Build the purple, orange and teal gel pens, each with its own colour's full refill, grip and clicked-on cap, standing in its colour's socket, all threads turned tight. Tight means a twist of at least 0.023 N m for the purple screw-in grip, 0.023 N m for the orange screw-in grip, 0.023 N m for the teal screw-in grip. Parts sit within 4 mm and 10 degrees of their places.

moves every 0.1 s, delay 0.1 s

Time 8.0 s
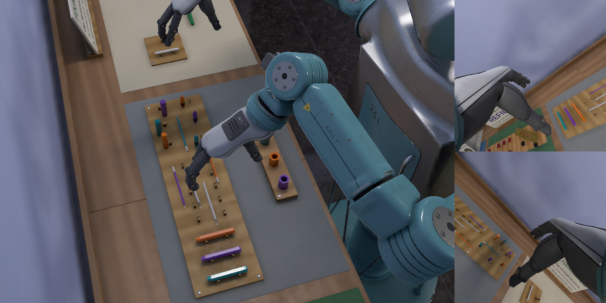C555 R483707472500600500408500461096t515488623i521606624m504606625e529700537 L501691373500600500592500539096t515512623i521394624m504394625e566662325

hold
R500501500 L500501500
Re503497501 Le501499500
Re505494503
Re507491504 L500500500e502494500
R500501500e508489505 L500502500e503493499
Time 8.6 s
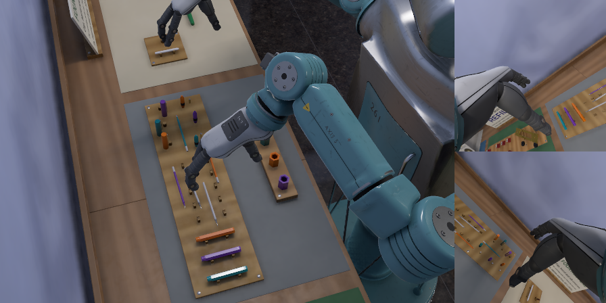C555 R483707472500600500408500461096t515488623i521606624m504606625e530699537 L501690373500600500592500539096t515512623i521394624m504394625e566661325

Re509487505 Le503492499
Re510486505 Le503492499
Re511484505 Le504490500
Re511483505 Le504489500
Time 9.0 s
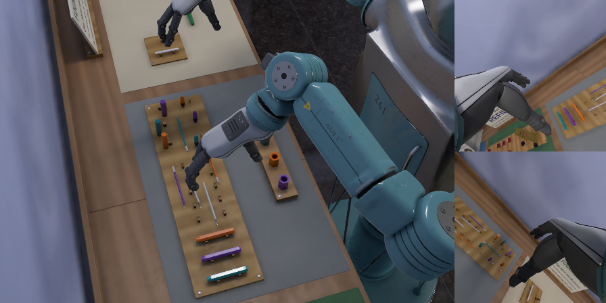C555 R483707473500600500408500461096t515488623i521606624m504606625e534694539 L501691373500600500592500539096t515512623i521394624m504394625e568658325

Re510483504 Le504489500
Re509483504 Le504489500
Re508484503 L500500500e503489500
R500500500e507487502 Le503491500
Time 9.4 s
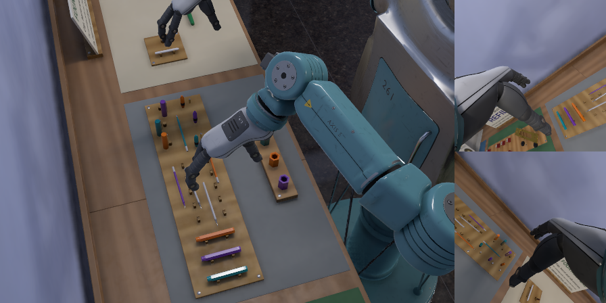C555 R483708473500600500408500461096t515488623i521606624m504606625e538687541 L501691373500600500592500539096t515512623i521394624m504394625e569653325

Re505489501 L500499500e502492500
Re504491501 Le502493500
R499499500
Re501496500 Le501497500
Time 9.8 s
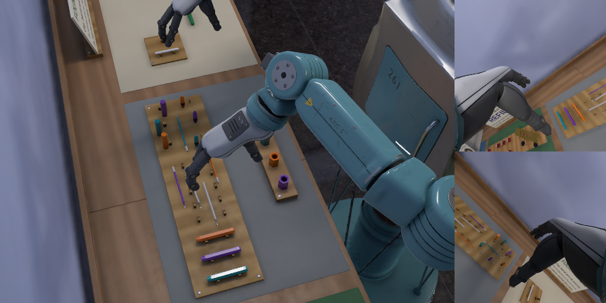C555 R483708473500600500408500461096t515488623i521606624m504606625e541682542 L501691373500600500592500539096t515512623i521394624m504394625e570649325

hold
hold
hold
hold
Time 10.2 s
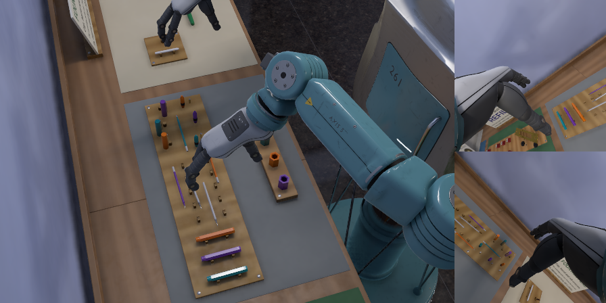C555 R482707472500600500408500461096t515488623i521606624m504606625e541681542 L501691373500600500592500539096t515512623i521394624m504394625e570649325

B500500498
B500501491
B499503479
B498504466
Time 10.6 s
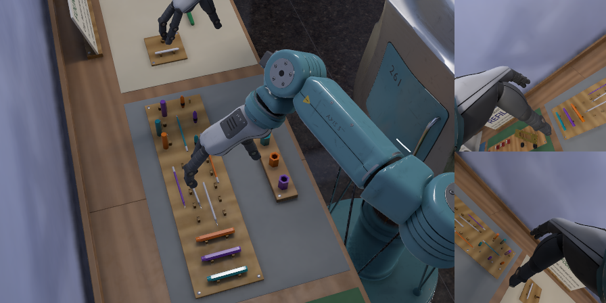C555 R483707475500600500407500463096t515488623i521606624m504606625e542681543 L500691375500600500593500537096t515512623i521394624m504394625e569649326

B498506455
B498507446
B497508438
B497508432
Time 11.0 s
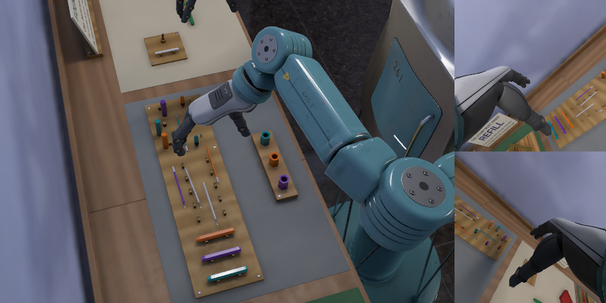C555 R493707492500600500403500477096t515488623i521606624m504606625e559681550 L495691391500600500597500523096t515512623i521394624m504394625e557649331

B497509428
B497509427
B497509427
B497509429
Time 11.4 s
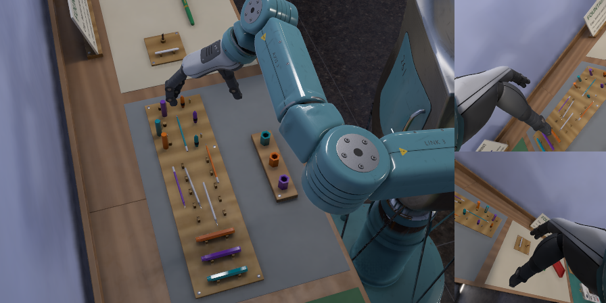C555 R513707515500600500400500500096t515488623i521606624m504606625e590681557 L492691416500600500600500500096t515512623i521394624m504394625e540649344

B497509434
B497507441
B498506449
B498505458
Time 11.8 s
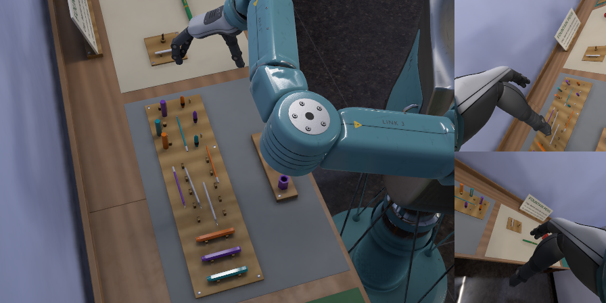C555 R534707531500600500402500520096t515488623i521606624m504606625e619681557 L494691439500600500598500481096t515512623i521394624m504394625e526649359

R500500500 B499504469
B499502482
hold
hold
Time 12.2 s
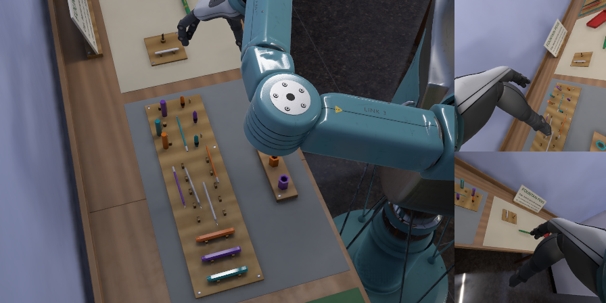C555 R544707537500600500404500528096t515488623i521606624m504606625e633681555 L496691448500600500596500473096t515512623i521394624m504394625e520649367

hold
hold
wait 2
Li499500500m500508500
Li497500500m500530494
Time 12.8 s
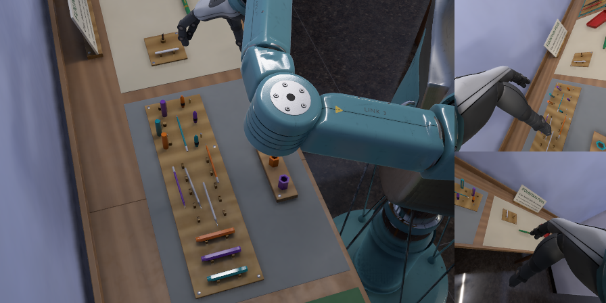C555 R544707537500600500404500527096t515488623i521606624m504606625e633681555 L496691448500600500596500473096t515512623i521394624m504394625e521649367

Li495500500m501553474
Li495500500m502552453
Lm502532456
hold
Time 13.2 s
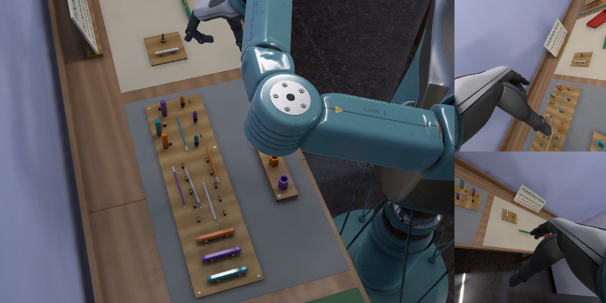C555 R544707537500600500404500527096t515488623i521606624m504606625e633681555 L496691448500600500596500473074t515512623i516395624m505451591e521649367

hold
hold
hold
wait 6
R497505490500491500500 L500507490501503499500t500495501i500510501
